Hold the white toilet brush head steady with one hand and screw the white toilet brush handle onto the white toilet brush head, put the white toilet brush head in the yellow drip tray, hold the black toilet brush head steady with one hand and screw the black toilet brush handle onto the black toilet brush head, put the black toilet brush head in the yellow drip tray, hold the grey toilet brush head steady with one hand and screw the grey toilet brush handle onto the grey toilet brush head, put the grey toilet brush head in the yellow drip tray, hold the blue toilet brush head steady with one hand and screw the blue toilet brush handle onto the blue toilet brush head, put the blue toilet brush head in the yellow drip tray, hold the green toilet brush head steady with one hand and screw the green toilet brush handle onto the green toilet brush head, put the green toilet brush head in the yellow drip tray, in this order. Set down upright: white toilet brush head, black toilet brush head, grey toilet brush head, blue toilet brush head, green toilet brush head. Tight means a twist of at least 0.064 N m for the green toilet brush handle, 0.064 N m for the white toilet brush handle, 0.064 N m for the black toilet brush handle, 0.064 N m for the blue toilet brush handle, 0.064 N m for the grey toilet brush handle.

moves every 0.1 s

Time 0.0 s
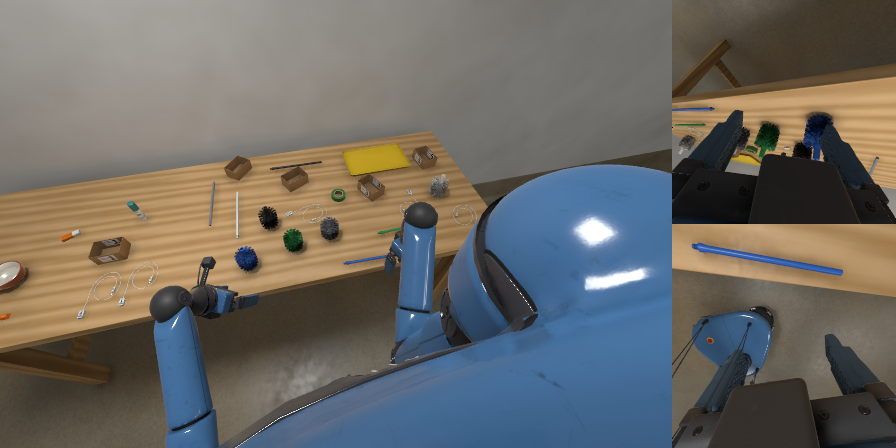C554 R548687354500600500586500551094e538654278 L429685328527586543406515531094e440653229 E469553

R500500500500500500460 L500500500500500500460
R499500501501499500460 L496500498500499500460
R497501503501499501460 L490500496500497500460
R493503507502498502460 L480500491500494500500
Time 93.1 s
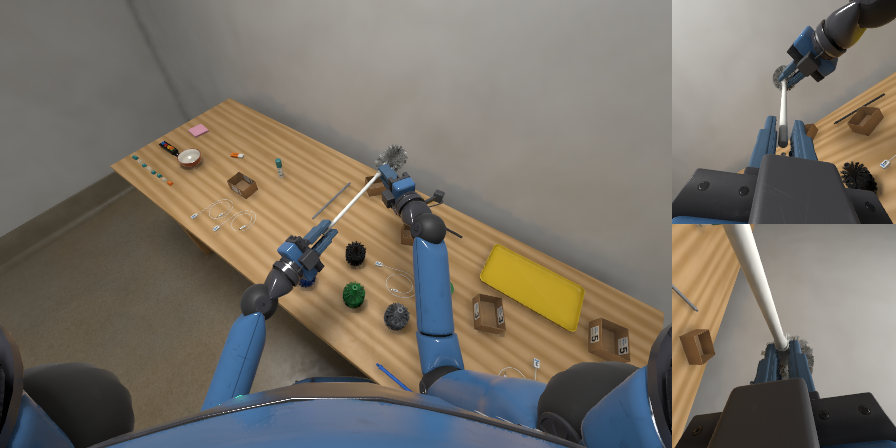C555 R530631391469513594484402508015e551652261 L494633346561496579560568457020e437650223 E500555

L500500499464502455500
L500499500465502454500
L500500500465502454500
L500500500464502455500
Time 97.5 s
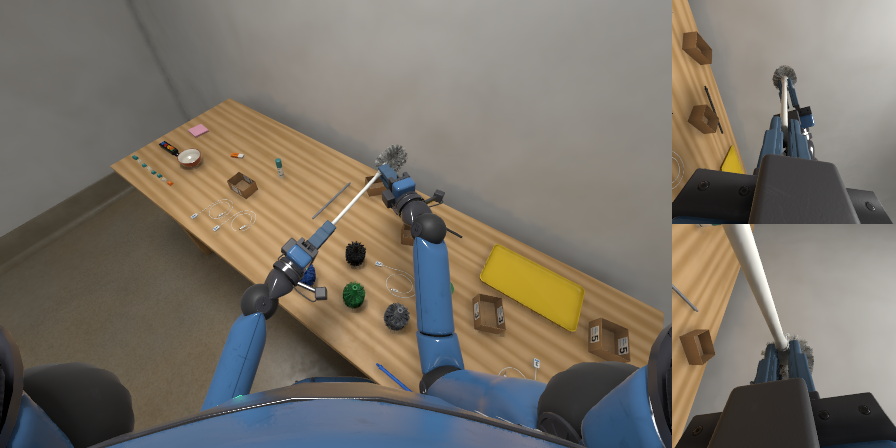C555 R530631391468513594484402508015e551652261 L494633346561496579529408473009e437650223 E500555

L500500500535498546500
L500500500536498546500
L500500500536498546500
L500500500535498546500
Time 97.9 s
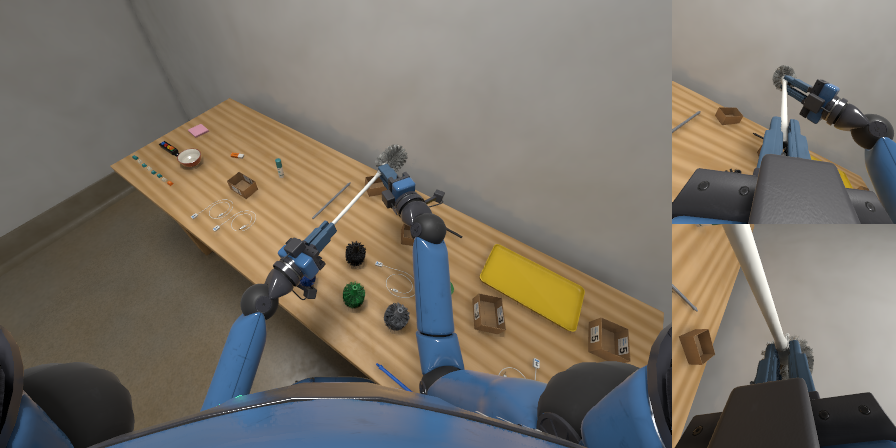C555 R530631391469513594484402508015e551652261 L494633346561496579576474440009e437650224 E500555

L500500500535498546500
L500500500535498545500
L500500500535498545500
L500500500536498546500
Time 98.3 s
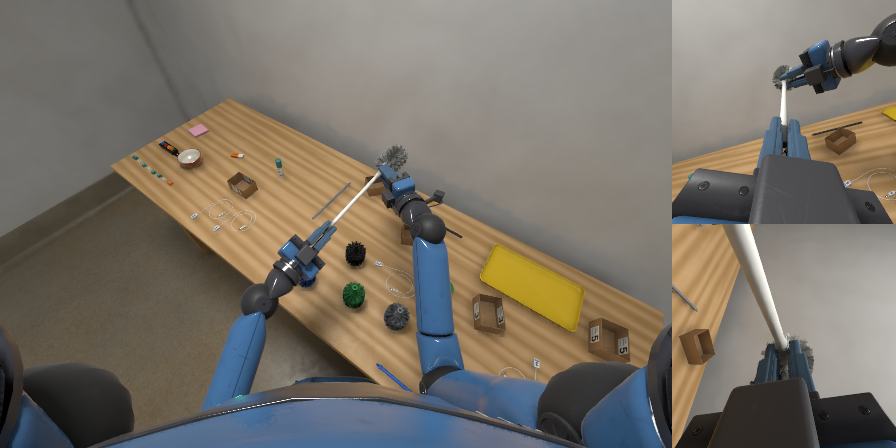C555 R530631391469513594484402508015e551652261 L494633346561496579565558452009e437650224 E500555

L500500500536498546500
L500500500535498546500
L500500500535498546500
L500500500536498546500
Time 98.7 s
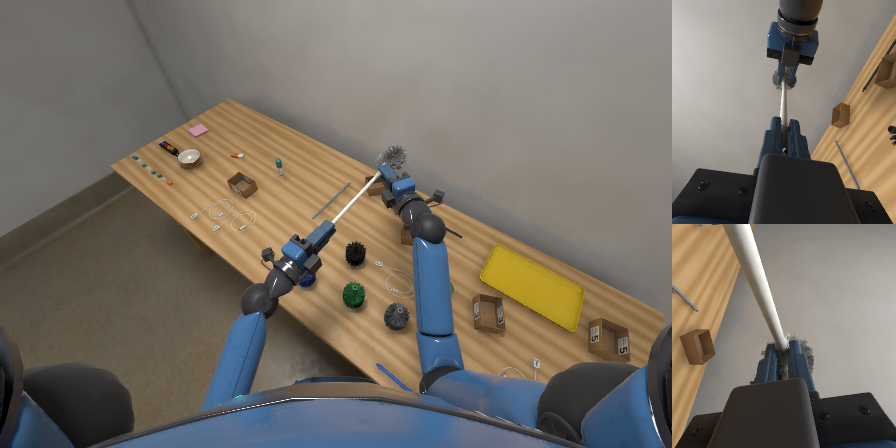C555 R530631391469513594484402508015e551652261 L494633346561496579506600500009e437650224 E500555

L500500500535498544500
L500500500523499530500
hold
L500500500501500502500
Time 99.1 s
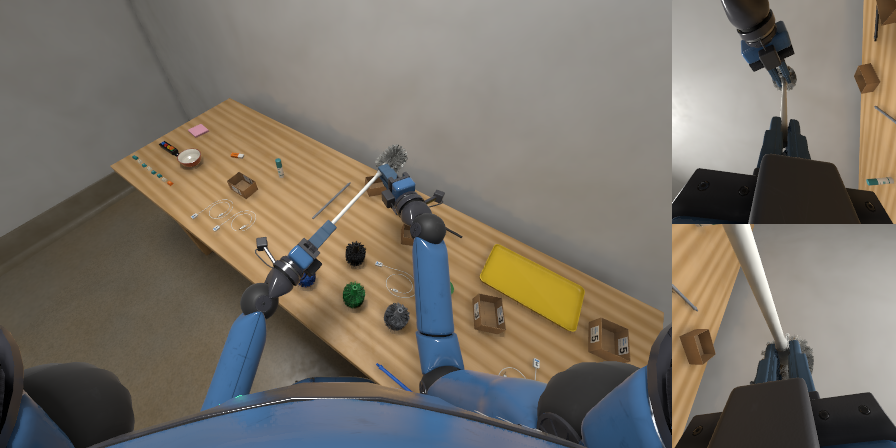C555 R530631391469513594484402508015e551652261 L494633346562496579471592527009e437650224 E500555

hold
L500500500500500500514
L500500500500500500511
hold
hold
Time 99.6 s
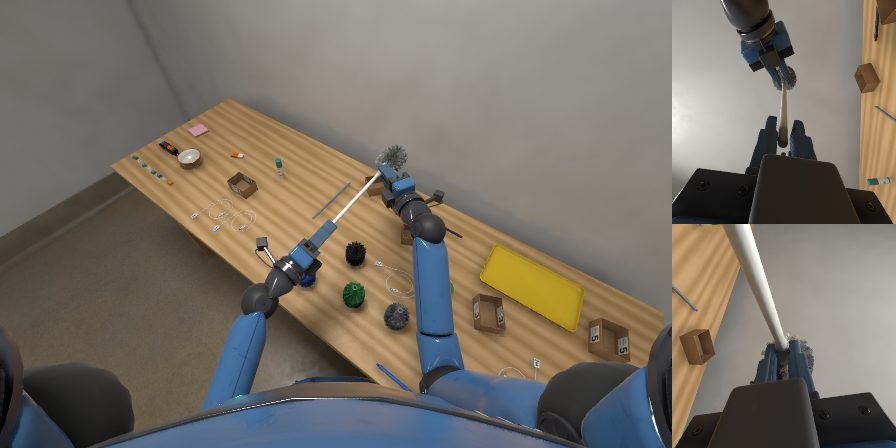C555 R530631391469513594484402508015e551652261 L494633346561496579471592527020e437650224 E500555

hold
hold
L500500499499500499500
L500500499488500484500
L500499500473501466500
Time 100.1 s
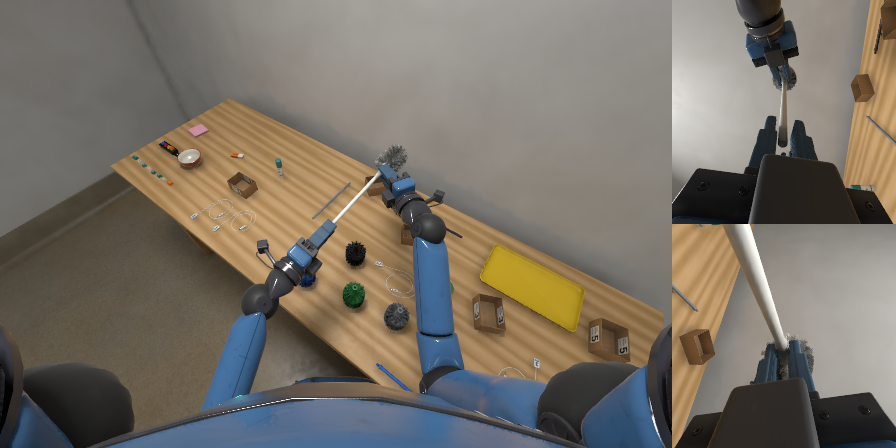C555 R530631391469513594484402508015e551652261 L494633346561496579488598514020e437650224 E500555

L500500500466502457500
L500500500465502455500
L500500500465502454500
L500499500465502454500
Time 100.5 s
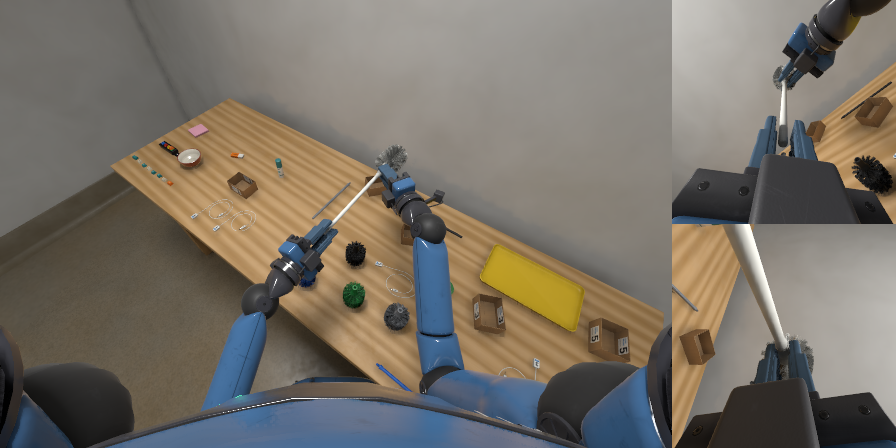C555 R530631391469513594484402508015e551652261 L494633346561496579553576463020e437650224 E500555

L500500500464502455500
L500500499464502455500
L500499499465502454500
L500499500465502454500
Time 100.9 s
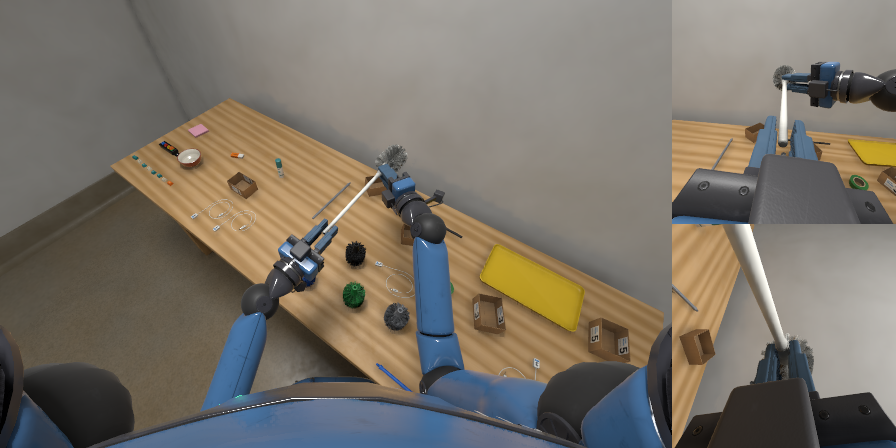C555 R530631391469513594484402508015e551652261 L494633346561496579579497439020e437650224 E500555

L500500500465502455500
L500500500465502454500
L500500500464502454500
L500500500464503455500
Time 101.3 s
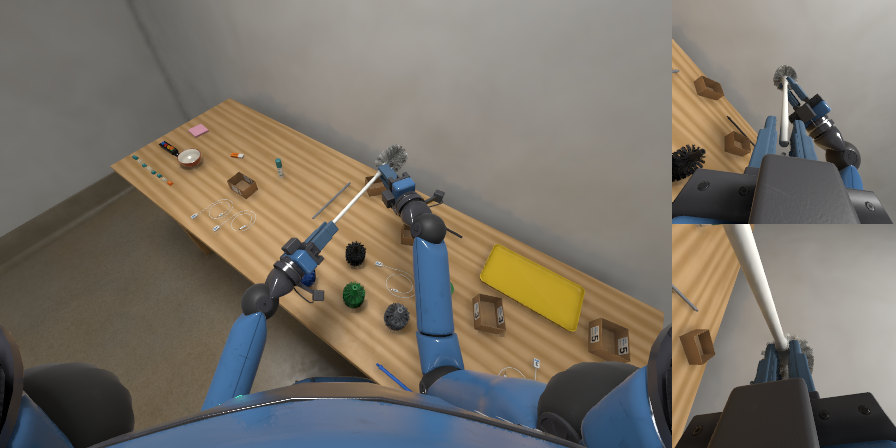C555 R530631391469513594484402508015e551652261 L494633346561497579553427456020e437650224 E500555

L500499500465502455500
L500499500465502454500
L500500499465502454500
L500500499464502454500
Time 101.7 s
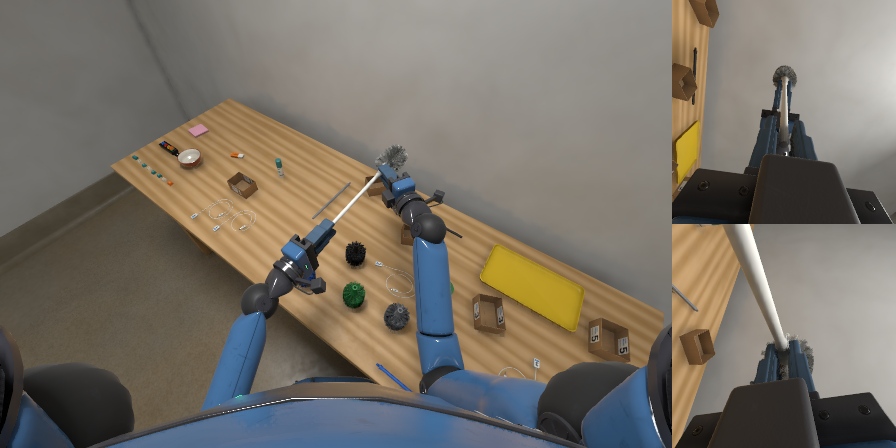C555 R530631391469513594484402508015e551652261 L494633346561496579478403512020e437650224 E500555

L501499500464502455500
L500500500465502455500
L500500500465502454500
L500500500465502454500
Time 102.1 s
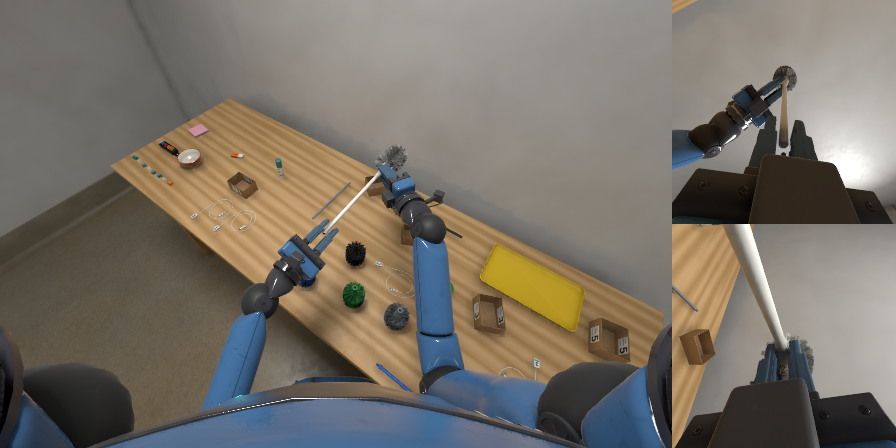C555 R530631391469513594484402508015e551652261 L494633346561496579427459555020e437650224 E500555

L500499500465502455500
L500500499464502455500
L500500499464502454500
L500499500466502455500
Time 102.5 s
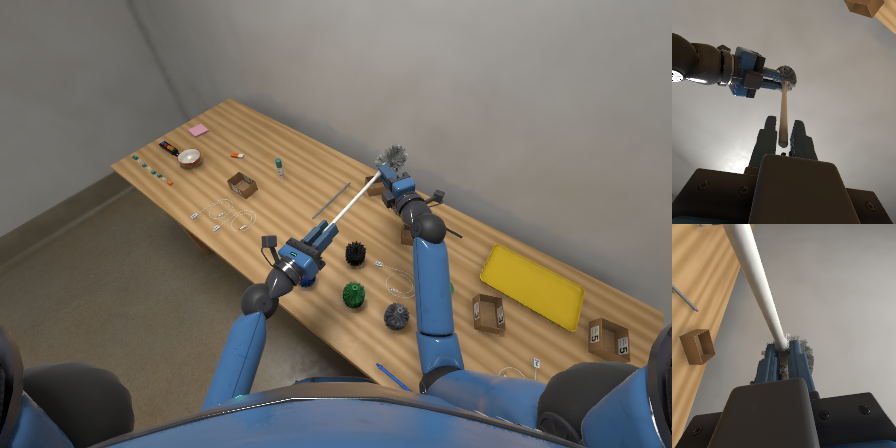C555 R530631391469513594484402508015e551652261 L494633346561496579431545556020e437650224 E500555

L500499500477501470500
L500500500491500489500
hold
hold
L500500500500500501480
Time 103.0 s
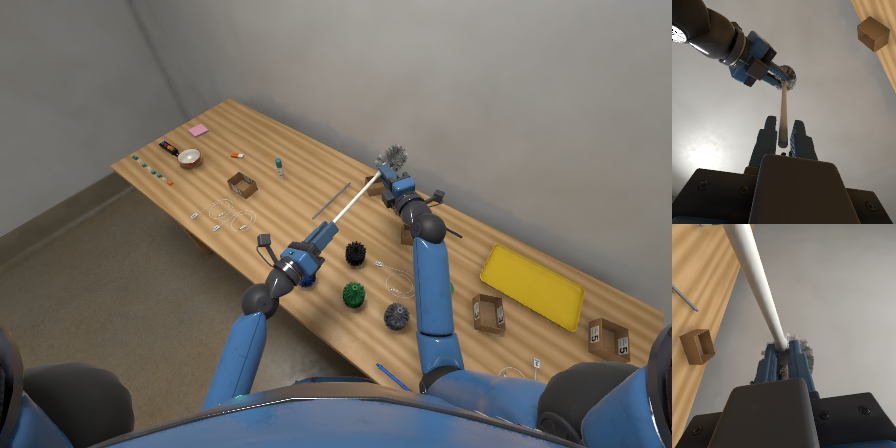C555 R530631391469513594484402508015e551652261 L495633346561496579441564549020e437650224 E500555

hold
hold
hold
hold
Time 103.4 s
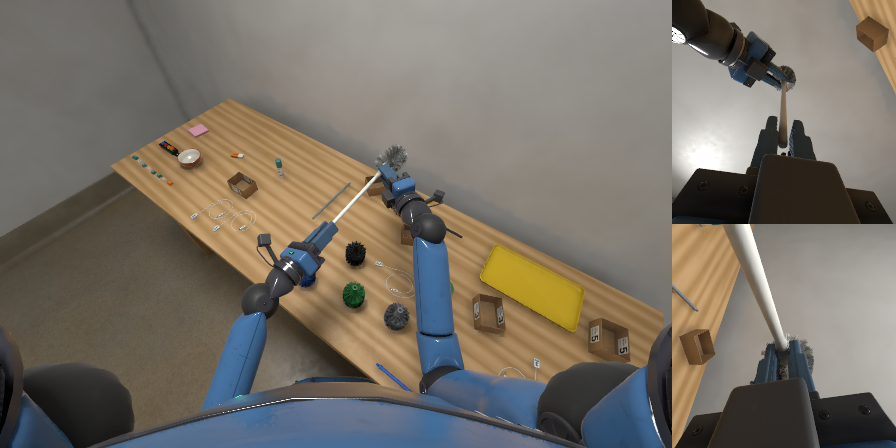C555 R530631391469513594484402508015e551652261 L495633346561497579440564549010e437650224 E500555

hold
L500499499501500501500
L500499499512500515500
L500500500527499534500
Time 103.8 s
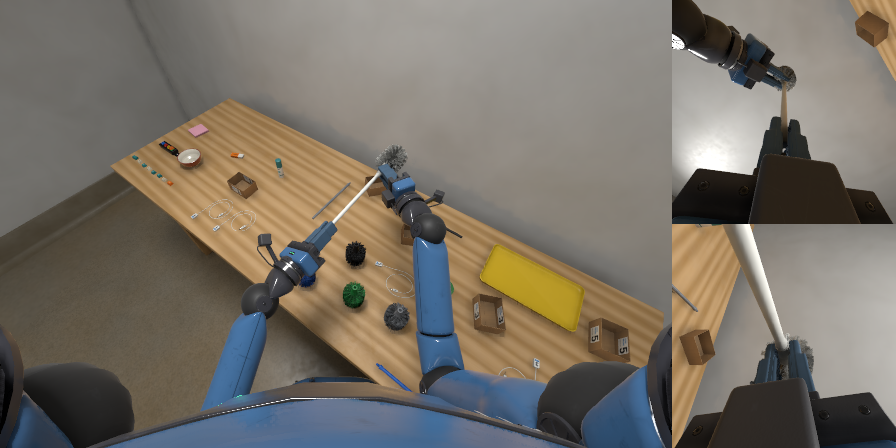C555 R530631391468513594484402508015e551652261 L495633346561497579434554553009e437650224 E500555

L500500500534498543500
L500500500535498545500
L500499500536498546500
L500499500536498546500
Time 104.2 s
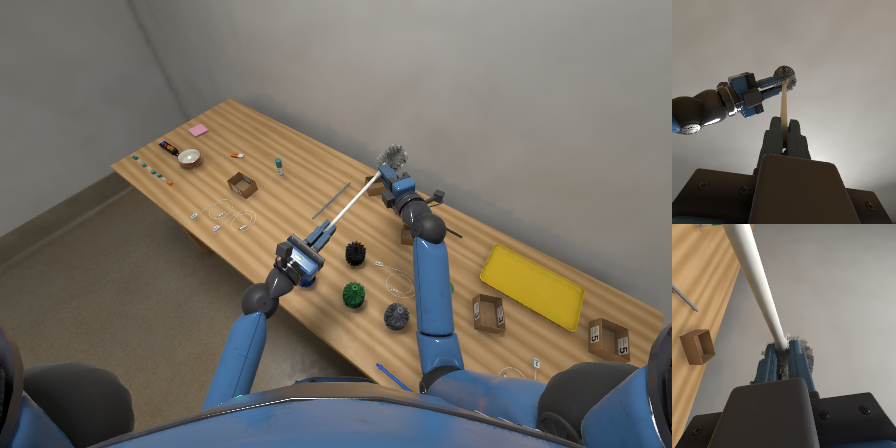C555 R530631391468513594484402508015e551652261 L495633346561496579424470558009e437650224 E500555

L500500499536498545500
L500500499535498545500
L500499500535498546500
L500500500535498546500
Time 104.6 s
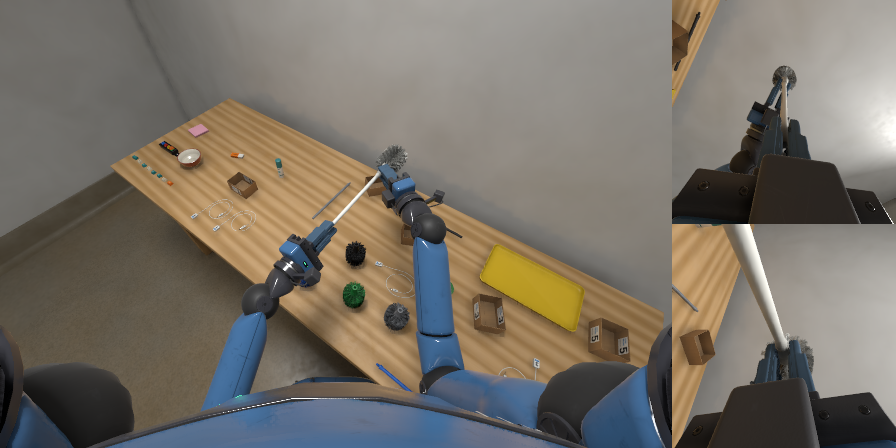C555 R530631391468513594484402508015e551652261 L495633346561496579461412526009e437650224 E500555

L500500500535498546500
L500500500535498546500
L500500500535498546500
L500500499535498546500
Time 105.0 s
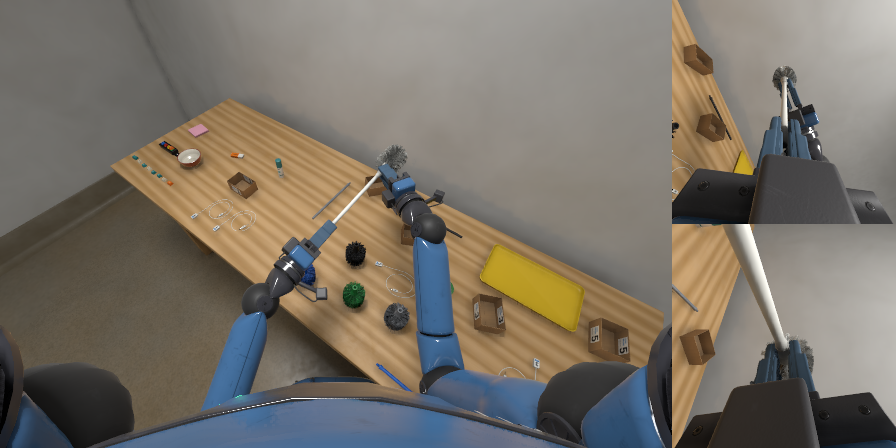C555 R530631391468513594484402508015e551652261 L495633346561496579529408473009e437650224 E500555

L500500499535498546500
L500500500535498546500
L500501500535498546500
L500501500535498546500
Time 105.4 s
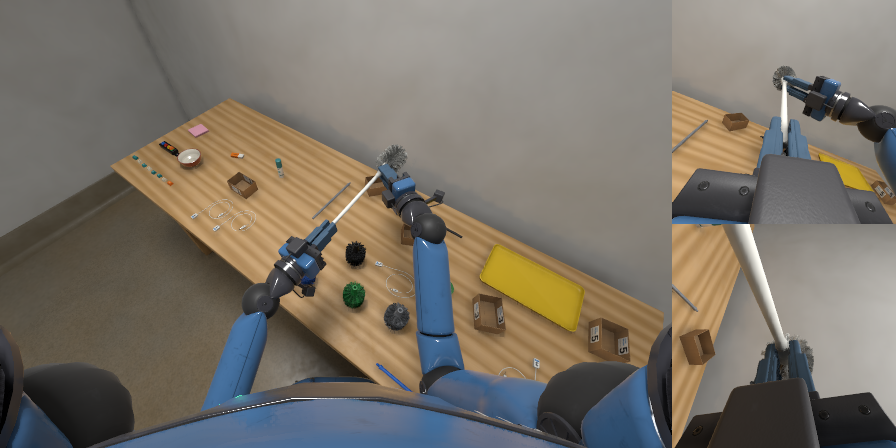C555 R530631391468513594484402508015e551652261 L495633346561496579576474440009e437650224 E500555

L499500500535498546500
L499500500535498546500
L500500500535498546500
L500500499535498546500
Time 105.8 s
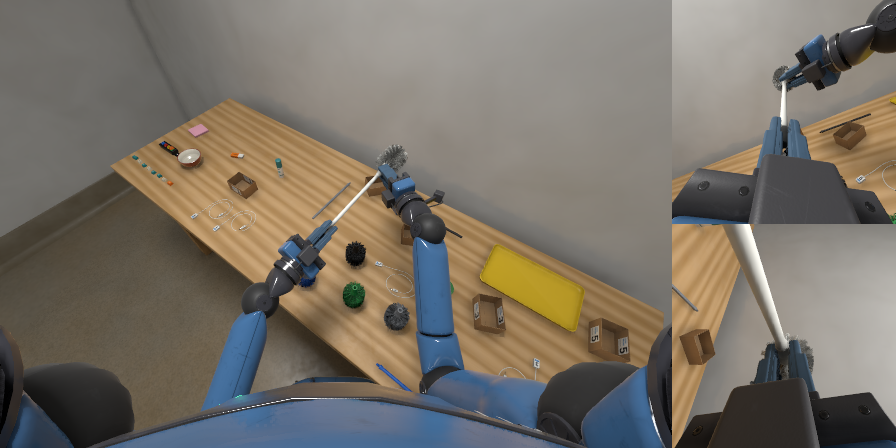C555 R530631391469513594484402508015e551652261 L495633346562496579560567457009e437650224 E500555

L500500499536498546500
L500500500536498546500
L500500500535498546500
L500500500534498544500
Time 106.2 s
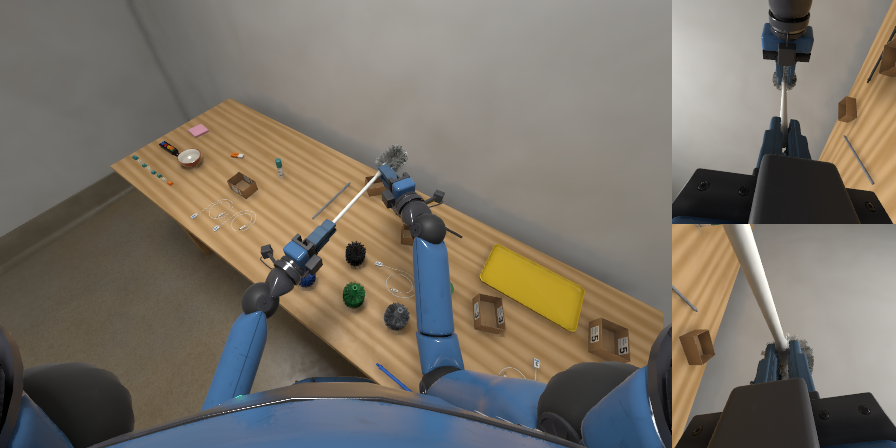C555 R530631391469513594485402508015e551652261 L495633346561496579506600500010e437650224 E500555

L500500499523499530500
L500500499509500512500
hold
hold
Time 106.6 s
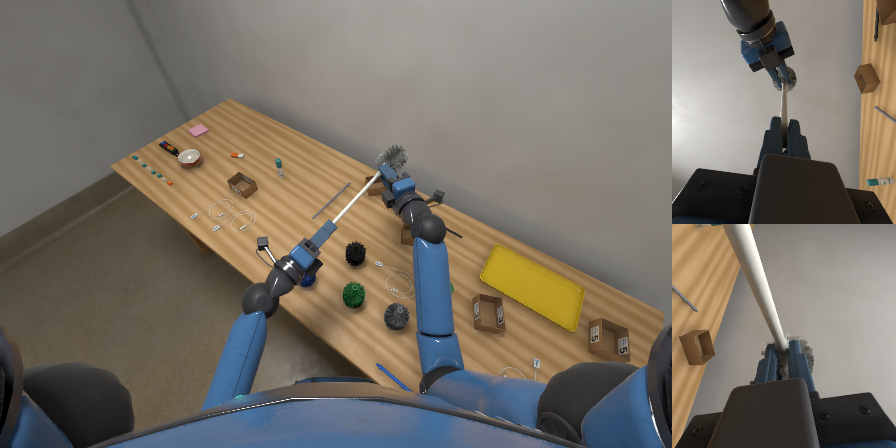C555 R530631391468513594484402508015e551652261 L495633346562496579471592527009e437650224 E500555

L500500500500500500523
hold
hold
hold
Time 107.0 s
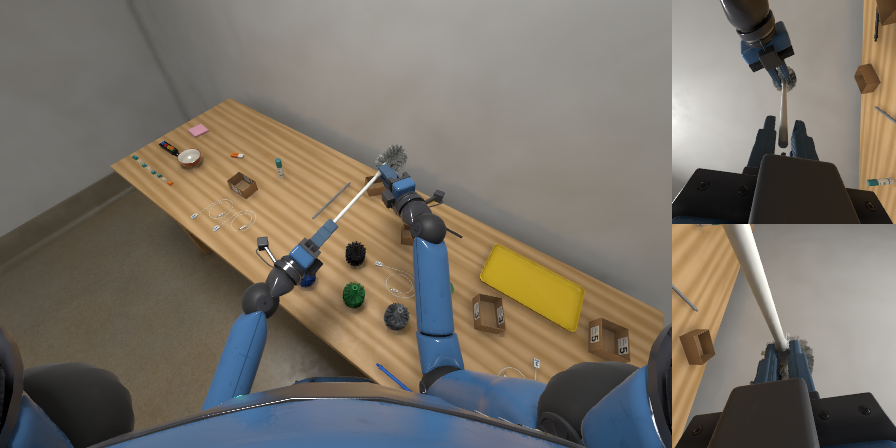C555 R530631391469513594484402508015e551652261 L495633346562496579471592527029e437650224 E500555

hold
hold
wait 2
L498500498499500499514
L496500495498500498500
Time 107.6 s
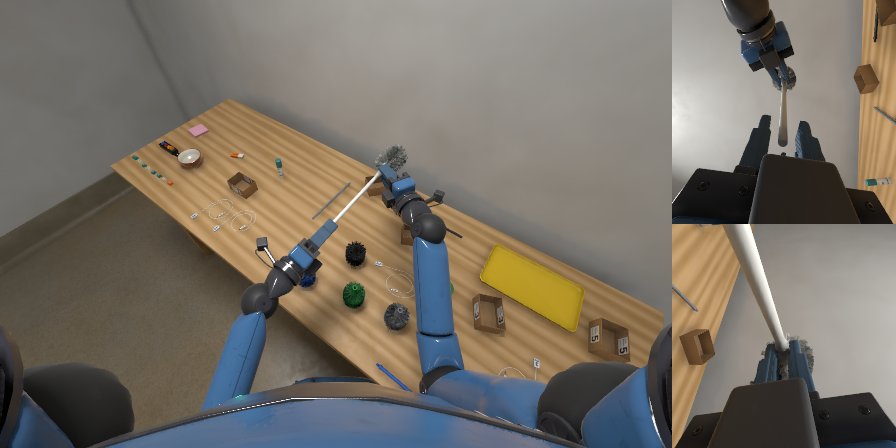C555 R530631391469513594484402508015e551652261 L494633346562497579472592526032e437650224 E500555

R502501500499501501500 L493500492497500496500
R505503501498502502500 L491501488495500494500
R514509504495505506500 L488501485493500491500
R524516506491509511500 L487501483491500488500
